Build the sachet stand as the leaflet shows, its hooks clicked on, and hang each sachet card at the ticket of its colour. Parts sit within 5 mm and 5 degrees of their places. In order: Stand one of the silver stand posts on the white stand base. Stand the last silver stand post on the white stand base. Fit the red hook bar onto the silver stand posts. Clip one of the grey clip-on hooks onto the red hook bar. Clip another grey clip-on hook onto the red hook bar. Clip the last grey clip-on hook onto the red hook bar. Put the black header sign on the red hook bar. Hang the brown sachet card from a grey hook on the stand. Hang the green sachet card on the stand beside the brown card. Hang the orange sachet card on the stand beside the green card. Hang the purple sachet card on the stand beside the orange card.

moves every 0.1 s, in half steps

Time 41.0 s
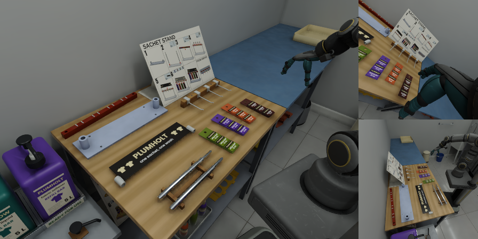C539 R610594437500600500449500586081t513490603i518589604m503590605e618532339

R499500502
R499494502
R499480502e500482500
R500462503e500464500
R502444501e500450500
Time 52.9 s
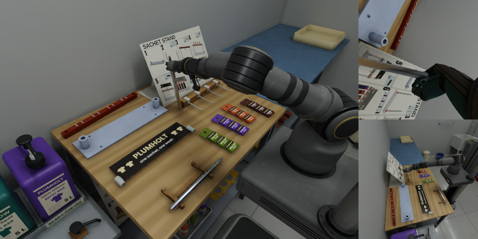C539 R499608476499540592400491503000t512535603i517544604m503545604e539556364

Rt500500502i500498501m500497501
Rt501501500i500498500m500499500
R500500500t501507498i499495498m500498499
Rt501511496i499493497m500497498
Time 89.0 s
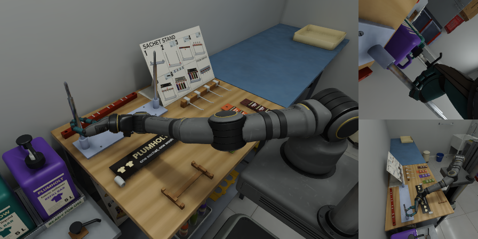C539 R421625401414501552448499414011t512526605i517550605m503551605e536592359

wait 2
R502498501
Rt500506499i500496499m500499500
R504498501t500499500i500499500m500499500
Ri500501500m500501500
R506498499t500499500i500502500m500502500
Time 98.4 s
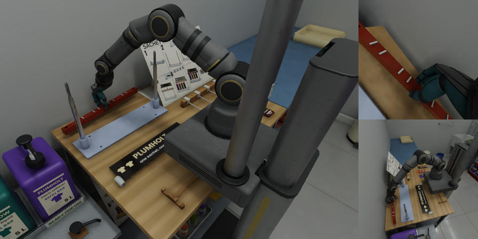C539 R425647454522596484421527555017t513526604i517556605m503556605e495548423

R560374513500468500500
R566368515500462500500
R569368515498460499500
R570368513498460499500
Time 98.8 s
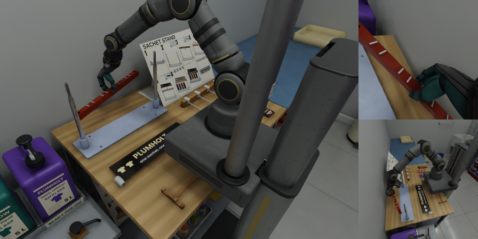C539 R436624456525596490411527537017t513526604i517556605m503556605e509534426

R571368509498458499500
R569368505500454500500
R565374497501452498500
R559384492500450497500
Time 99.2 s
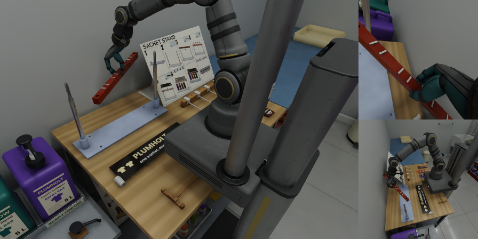C539 R447604457527596497405527515017t513526604i517556605m503556605e523525423

R552396484498450499500
R546408480498448499500
R539422472498448499500
R533432467498448499500
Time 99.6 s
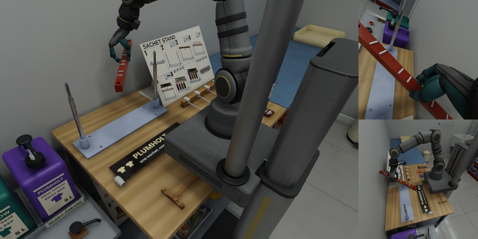C539 R454590453527596504405527487017t513526604i517556605m503556605e531520419

R525442461498448499500
R523450457500448500500
R520456455500448500500
R520460455500450500500
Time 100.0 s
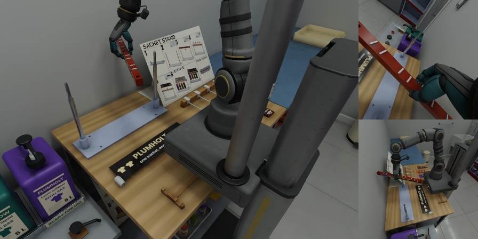C539 R458582447525596512412528461017t513526604i517556605m503556605e534518415

R516462457498450499500
R516464459498450499500
R513468462498450499500
R511470466500450500500
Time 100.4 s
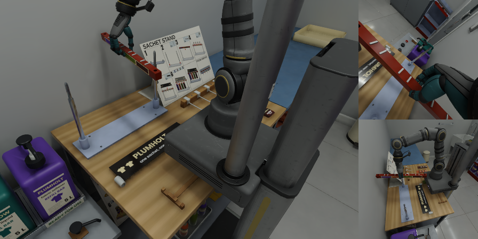C539 R460577440521596518426528438017t513526604i517556605m503556605e535518412

R509474469500450500500
R506476472500450500500
R505480476498448499500
R503484480498448499500
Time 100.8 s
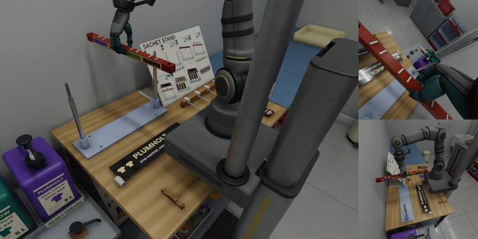C539 R461573436515596523447528420017t513526604i517556605m503556605e535518412

R501488483498450499500
R498490486500450500500
R496492489500450500500
R493496492500450500500
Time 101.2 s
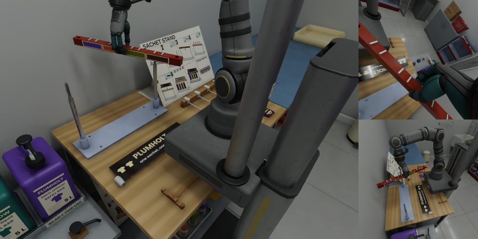C539 R460572433508596527471528408017t513526604i517556605m503556605e533518414

R491500496500450500500
R491502498500450500500
R489504502500450500500
R486506505500450500500
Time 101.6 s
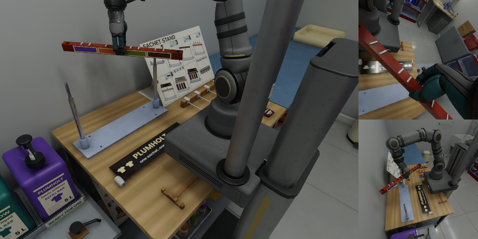C539 R458572433500596528498528404017t513526604i517556605m503556605e529520417

R485508506500450500500
R485508506500450500500
R485508506500450500500
R485508506500450500500
